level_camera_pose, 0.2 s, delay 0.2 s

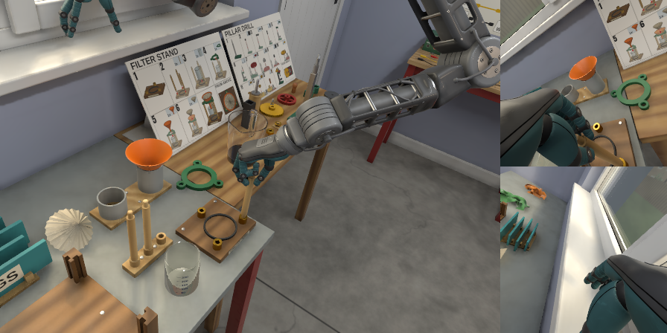R -344 353 915, 0 100 0, -81 0 -58, 96, tips 15 -12 123, 21 106 124, 4 106 125, -13 107 122. L 81 541 627, -2 100 -2, 98 1 -19, 8, tips 15 -35 124, 24 -58 125, 6 -57 126, -10 -43 57. Base. Camera 1489, 9 62 78, 99 -14 0
R414588479500600500419500442096t500500500i500500500m500500500r500500500 L520635407498600498598501481008t500500500i500500500m500500500r500500500 B500500500

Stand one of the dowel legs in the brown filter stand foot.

L520637408499600496598500481000t500493498i499506498m500503499
